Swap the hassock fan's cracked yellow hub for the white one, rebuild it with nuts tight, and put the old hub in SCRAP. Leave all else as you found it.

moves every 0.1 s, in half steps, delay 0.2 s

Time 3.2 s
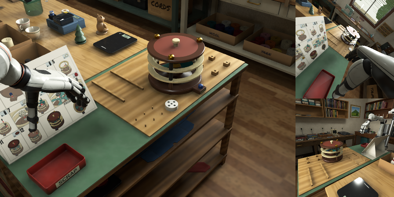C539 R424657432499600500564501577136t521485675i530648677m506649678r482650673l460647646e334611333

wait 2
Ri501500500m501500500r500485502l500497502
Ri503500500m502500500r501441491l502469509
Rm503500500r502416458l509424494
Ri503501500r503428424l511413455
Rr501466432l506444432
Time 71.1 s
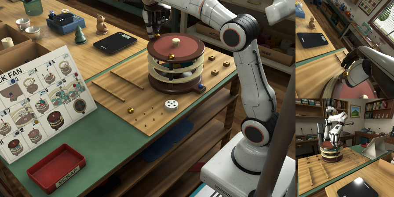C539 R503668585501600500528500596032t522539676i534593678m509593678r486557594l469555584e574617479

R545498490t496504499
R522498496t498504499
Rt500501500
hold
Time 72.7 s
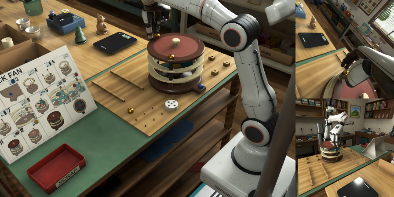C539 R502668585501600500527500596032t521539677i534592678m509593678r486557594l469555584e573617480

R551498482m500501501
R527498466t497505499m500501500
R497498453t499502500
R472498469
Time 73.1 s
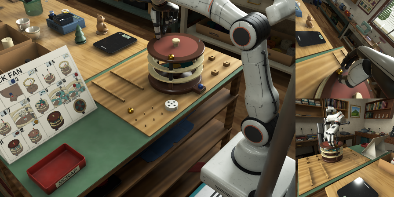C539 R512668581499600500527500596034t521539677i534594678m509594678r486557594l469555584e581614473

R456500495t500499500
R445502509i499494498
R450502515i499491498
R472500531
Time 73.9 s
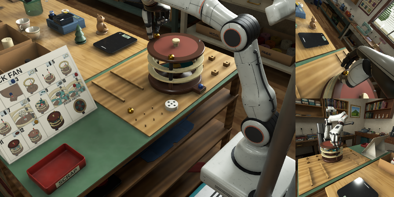C539 R502668585501600500527500596033t521539677i533592677m509594677r486557594l469555584e573617480

R551498483t497503500i500501501m500501501
R527498466t497505499
R495498453
R470498468t501500500
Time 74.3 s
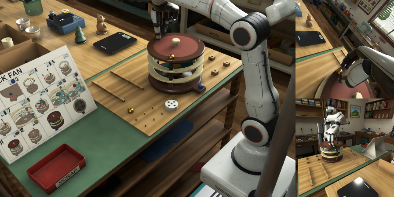C539 R512668581499600500527500596034t521539677i533594678m509594678r486557594l469555584e581614473

R457498498t501499500
R445500509i500494498
R450500515i500492498
R475500530i500495498
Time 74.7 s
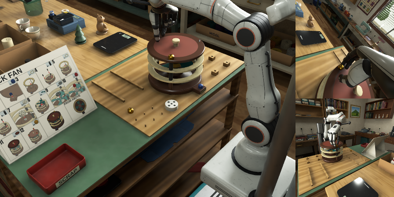C539 R506668578500600501528499596036t521539677i534599679m509595678r486557594l469555584e577615476

R502500544i500499500m500493498
R531498530i500501500
R548498501i500502501m500499499
R554494486m500501500
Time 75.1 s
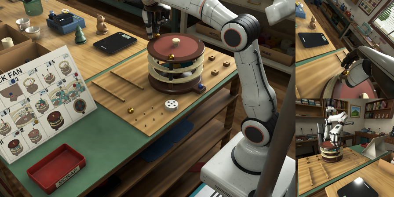C539 R502668585500600500527500596032t521539676i534592677m509593678r486557594l469555584e573617480

R551498483t496503499
R527498466t496505499
R496498451t499502500
R470498468
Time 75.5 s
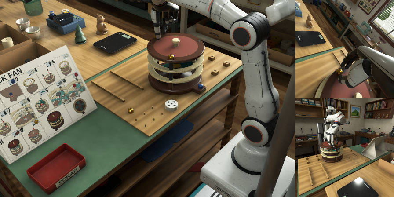C539 R512668581499600500527500596034t521539676i534594678m509594678r486557594l469555584e581614473

R457500498
R445502509i500494499
R453500511i500492498
R491498510i500495499
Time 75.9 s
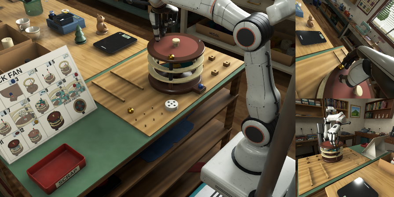C539 R506668577500600501528499596036t521540677i534599679m509595678r486557594l469555584e577615476

R529500508i500499500m501493498
R534498506i500501500m500493498
hold
Ri500501500m499500500
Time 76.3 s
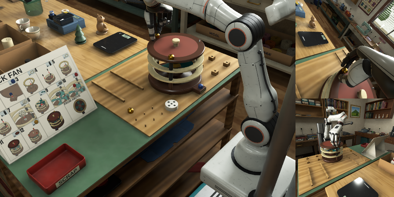C539 R505668580500600500527500596032t521540677i534592678m509594678r486557594l469555584e577615476

Rm500502501
hold
hold
R501498498t500505500i500495500m500495500
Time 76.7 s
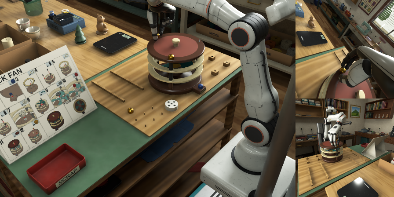C539 R506668580500600500527500596033t521540677i534593678m509593678r486557594l469555584e577615476

R499496498i500490500
Rt500505500m500494500
R500498500500494500500t500505500i500495500m500495500
R502498499500460500500t500504500i499501500m500500499
R503498497500426500500t500504500
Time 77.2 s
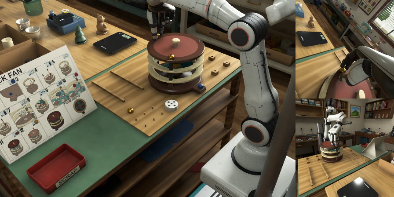C539 R506668580500600500527500596022t521545677i534586678m509589678r486557594l469555584e577615476

R505496497500420500500t500502499i499497499m500497499r500500499
R504498499501430502500t501506498i499493499m500493499r500501496l501501497
R504498499501434502500t501510497i499490498m500491498r500500496l501501496
R505496497501436502500t501511497i499492498m500493498r500500496l502501496
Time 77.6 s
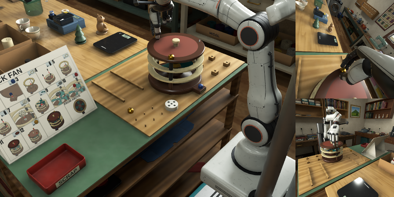C539 R506668580502600499477501597019t522548677i533587678m509588678r486557593l469555584e586612471

R505498497499438504500r500500496l501501496
R505498497499440504500r500500496
R504498499499440502500t500510497r500501496l500501497
R504498499499438502500i499494498r500501496l500501497
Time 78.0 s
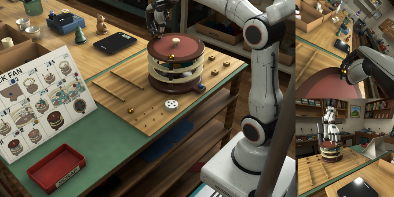C539 R506668580501600500435501576016t522548676i534585679m509587678r486557588l470556579e588612473

R504498499498438501500
R504498499498436501500r499501496l500501497
R504498499498432501500
R502498501498428501500
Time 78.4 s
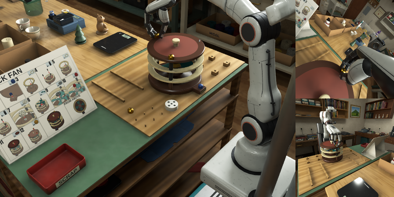C539 R506668580501600501407501537016t522548676i534585678m509587678r486558584l470558575e586615482

R502498501496428499500r500502498l500501498
R502498501496432499500
R502498501496438499500
R502498501496446499500
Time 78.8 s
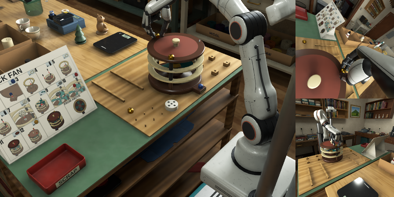C539 R506668581500600501401501484017t522547676i534585678m509586678r486560581l469559573e579624500

R501500498496466499500
hold
hold
R501498498t499509497i499496499m500496498r499501499
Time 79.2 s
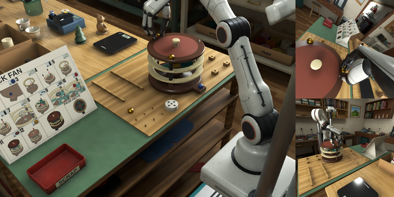C539 R506668581500600501411500454017t522547676i534584678m509586678r486560580l469559572e574633510

Rt499507498i500497499m500497498
hold
Rt499508498
R502496499
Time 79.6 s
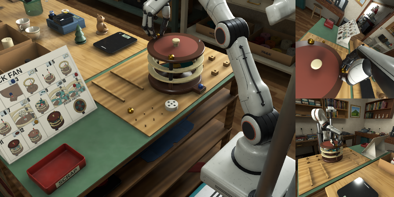C539 R506668581500600500411500454017t522547676i534584678m509586678r485561580l469559572e574634511

R502492499
R501490498
R501498498
Ri499496499m500496499
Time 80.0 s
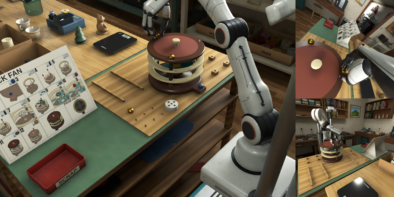C539 R506667581500600500411500454017t522547676i534585678m509587678r485561580l469559572e574634511

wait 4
Rt500507498i499497499
Rt500503500i500499500m500499500
R501500498t500499500i500501500m500501500
R501502498500504500500t500499500
R501502498500524500500t500498500i500502500m500502500
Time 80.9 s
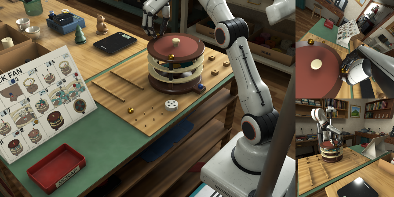C539 R506667581500600500411500454018t522546677i534585678m509586678r485561580l469559572e574634511

R503500497502546501500t500498500i500503500m500503500
R504496495501558502500t500495500i500507500m500505500r500499501l500499501
R503496497503568503500t500495500i500509500m500506500r501496504l501498505
R501496496504576501500i500506500m500504500r500497509l500498504
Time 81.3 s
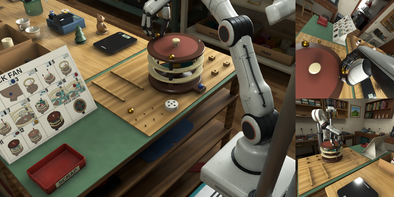C539 R506668581501600499403501476023t521544677i534587678m509589678r485561580l469559572e579625500

R502494494504576501500r500498509l501498508
R501496496506570502500r500500504l501499505
R501496496506568502500i500499500r500500503l501500504
R501494496504566501500r500500503l501500502
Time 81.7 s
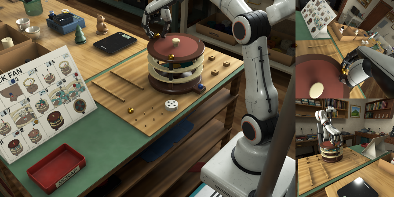C539 R507668580501600498405502531033t521540677i534594678m509594678r486557589l469556579e585615482

R499494498504564501500l500500502
R499496498504560501500r500500503l500500502
R499498496504558499500r500500502l500500502
R499496496502560499500
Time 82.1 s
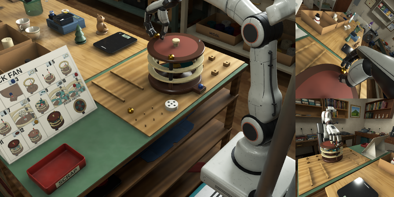C539 R506668580500600498431501573033t521539677i534593678m509594678r486557592l469556582e588612473

R499496498502562499500r500500501l501499501
R500496500502566499500l501499501
R498498499502570499500
R498498499502558499500
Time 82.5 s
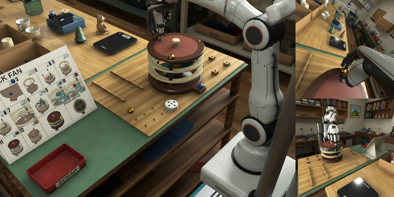C539 R506668580499600499471501596033t521539677i534593678m509594678r486557594l470556584e586612471

R500496500501528496500
hold
hold
R502500499500500500500t500506500i500494500m500494500
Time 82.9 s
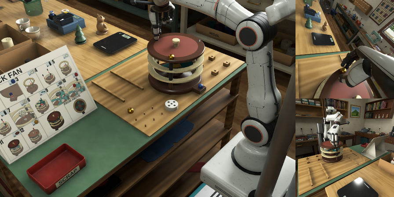C539 R506668580500600500505500600033t521539677i534593678m509594678r486557594l470555585e582613473

Rm500489500
Ri500494500m500495500
Rt500505500i499494500
Rt500505500i499498500
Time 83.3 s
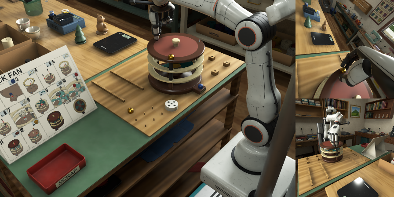C539 R506668580500600500505500600023t522544677i534588678m509588679r486557594l470555585e582613473

Rt500501499i499498499m499497499
Rt500503498i499496498m499495498r500500498l500500498
Rt501507497i499493498m499493498r500500496l501500496
Ri499494498m500494498r500500496
Rt501508498r500500496l501501496
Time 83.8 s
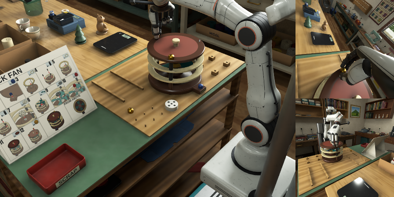C539 R506668580500600500504500600018t522548676i534587678m509587678r486557593l470555584e582613473

R501498496500484500500t501509498i499494498m500494498r500500496l501501496
R503498497500454500500r500500496
R503498497498434499500t500508498r500501496l500501497
R503498497500432500500r500501496l500501497
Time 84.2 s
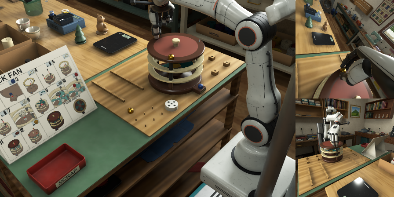C539 R506668580501600500495500600016t522549676i534586678m509587678r486557587l470556578e584613472

R503498497499438502500r500501496l500501497
R504498499499440504500
R504498499499440504500r499501497l500501498
R502498499501438502500
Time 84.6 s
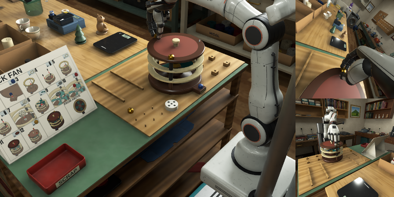C539 R506668580502600500448501585015t522549676i534585678m508586678r486558583l470558575e588612472

R502498499499440502500
R502498501498438501500t499508497r500502499l500501499
R502498501498434501500
R502500501498432501500
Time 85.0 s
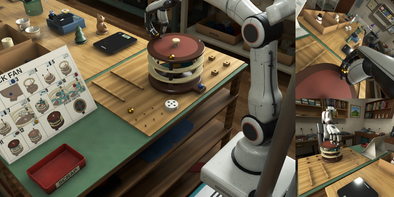C539 R506668580501600501414501552015t522549676i534585678m508586678r486558581l469558573e587614479

R502500501498428501500r500502499
R502500501498424501500
R502498501496428499500
R502498501496434499500
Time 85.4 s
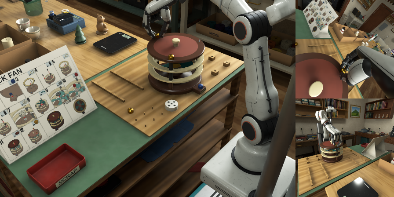C539 R506668580500600502400500500016t521548675i534584678m508586678r486561580l469559572e582621494

R500500500496444499500
R501500498496468499500
hold
hold
